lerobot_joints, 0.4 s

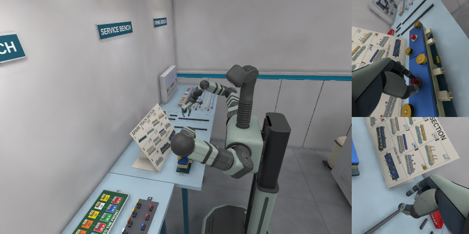R joints 155 82 52 112 74 -14 -82, 431 -366 151, 0 0 -100, 90 44 0, 12, tips 13 22 104, 13 56 105, 6 36 62, -8 34 56. L joints 129 27 64 133 35 6 -44, 367 -7 84, 1 0 -100, -50 86 -1, 4, tips 13 -28 104, 13 -52 104, 6 -36 57, -8 -35 51. Torso joints 672. Base. Camera 143 886 842, 25 -84 -48, -97 -25 -6
{"right_j1.pos": 154.8, "right_j2.pos": 82.4, "right_j3.pos": 52.3, "right_j4.pos": 112.5, "right_j5.pos": 74.4, "right_j6.pos": -14.3, "right_j7.pos": -81.7, "right_grip.pos": 15, "right_thumb_x.pos": 12.6, "right_thumb_y.pos": 22.0, "right_thumb_z.pos": 104.1, "right_index_x.pos": 12.5, "right_index_y.pos": 56.3, "right_index_z.pos": 105.0, "right_middle_x.pos": 5.6, "right_middle_y.pos": 36.2, "right_middle_z.pos": 62.5, "right_ring_x.pos": -8.3, "right_ring_y.pos": 34.0, "right_ring_z.pos": 55.7, "left_j1.pos": 129.3, "left_j2.pos": 27.5, "left_j3.pos": 63.8, "left_j4.pos": 133.0, "left_j5.pos": 35.4, "left_j6.pos": 6.2, "left_j7.pos": -43.7, "left_grip.pos": 4, "left_thumb_x.pos": 12.6, "left_thumb_y.pos": -27.9, "left_thumb_z.pos": 103.8, "left_index_x.pos": 13.3, "left_index_y.pos": -52.3, "left_index_z.pos": 104.4, "left_middle_x.pos": 5.6, "left_middle_y.pos": -35.9, "left_middle_z.pos": 57.1, "left_ring_x.pos": -8.2, "left_ring_y.pos": -34.8, "left_ring_z.pos": 50.5, "t1.pos": 672.1, "forward.pos": 0.0, "left.pos": 0.0, "turn_left.pos": 0.0}

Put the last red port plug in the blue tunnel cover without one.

{"right_j1.pos": 154.9, "right_j2.pos": 82.4, "right_j3.pos": 52.4, "right_j4.pos": 112.5, "right_j5.pos": 74.5, "right_j6.pos": -14.3, "right_j7.pos": -81.6, "right_grip.pos": 14, "right_thumb_x.pos": 12.7, "right_thumb_y.pos": 21.8, "right_thumb_z.pos": 104.1, "right_index_x.pos": 12.6, "right_index_y.pos": 56.1, "right_index_z.pos": 105.2, "right_middle_x.pos": 5.5, "right_middle_y.pos": 36.2, "right_middle_z.pos": 62.0, "right_ring_x.pos": -8.3, "right_ring_y.pos": 34.0, "right_ring_z.pos": 55.8, "left_j1.pos": 130.0, "left_j2.pos": 27.6, "left_j3.pos": 64.0, "left_j4.pos": 132.9, "left_j5.pos": 35.7, "left_j6.pos": 5.1, "left_j7.pos": -43.3, "left_grip.pos": 20, "left_thumb_x.pos": 12.4, "left_thumb_y.pos": -18.7, "left_thumb_z.pos": 105.0, "left_index_x.pos": 12.2, "left_index_y.pos": -57.9, "left_index_z.pos": 105.4, "left_middle_x.pos": 5.6, "left_middle_y.pos": -35.9, "left_middle_z.pos": 60.1, "left_ring_x.pos": -8.2, "left_ring_y.pos": -33.8, "left_ring_z.pos": 55.0, "t1.pos": 672.0, "forward.pos": 0.0, "left.pos": 0.1, "turn_left.pos": 0.0}
